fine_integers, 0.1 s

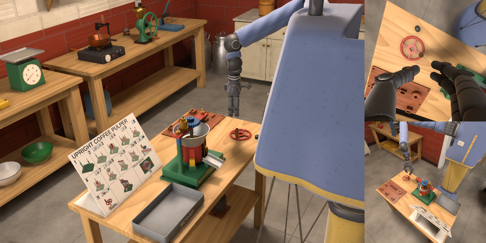R 515 -516 171, 0 0 -100, -34 94 0, 25, tips 0 -24 176, 15 23 178, -15 23 178. Base. Camera -177 1094 1057, 47 -75 -47, -86 -50 -6
51541,-51555,17092,5342,-30918,38,2508,0,-2442,17644,1517,2317,17777,-1517,2313,17826,0,0,0

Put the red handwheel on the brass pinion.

51110,-53408,13022,3451,-31238,113,2549,0,-2452,17628,1517,2304,17758,-1517,2304,17832,0,-1,-5
